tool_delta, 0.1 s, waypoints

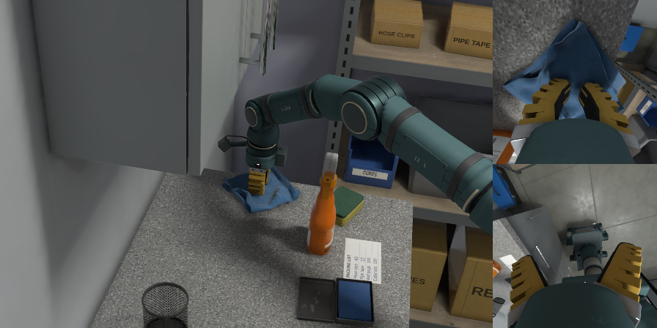R 714 810 1202, 0 100 0, 95 0 -31, 87. L 80 1043 1365, 0 100 0, 22 0 98, 15. Camera 1058, 3 59 81, 100 -5 0

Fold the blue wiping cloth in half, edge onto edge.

R500500500 L491520502500500495497
